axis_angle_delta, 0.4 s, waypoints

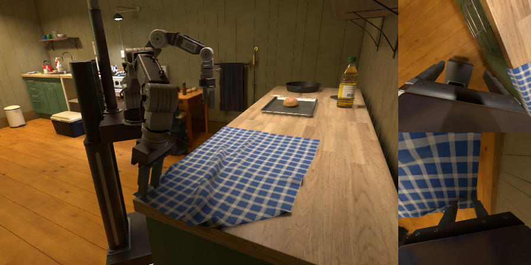R 55 -634 935, -20 18 -96, -68 -73 0, 43. L 437 -4 984, 0 0 -100, 0 -100 0, 110. Camera 52 -1214 1297, 24 90 -35, 96 -28 -5

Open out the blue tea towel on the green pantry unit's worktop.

right position: 0.1 0.0 -0.8
left position: 0.0 0.0 0.0; rotation: -0.95 -0.32 -0.03 0.1
